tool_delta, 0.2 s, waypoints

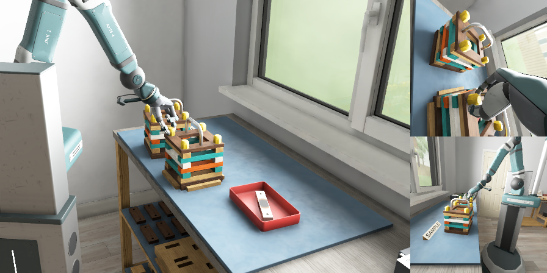R -101 540 1356, 34 92 -18, 47 0 88, 14, tips 14 26 123, 16 67 125, 6 43 71. Base. Camera 714, 1 38 92, 100 -3 0

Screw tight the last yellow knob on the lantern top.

R499500500504511512499t500501500i500498499m500500500 B500500500
